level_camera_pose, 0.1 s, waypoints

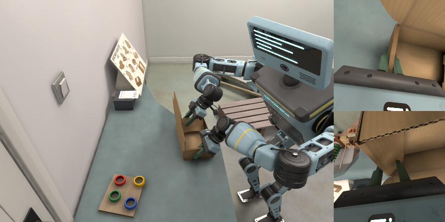R 82 801 908, -58 81 -4, 11 3 -99, 36. L 113 837 711, -61 79 -8, -13 0 99, 9. Base. Camera 864, -1 63 78, 100 2 0
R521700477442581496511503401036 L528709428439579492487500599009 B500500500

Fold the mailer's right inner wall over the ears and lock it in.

R521705479439579505505511401030 L528711428437577491486500599000
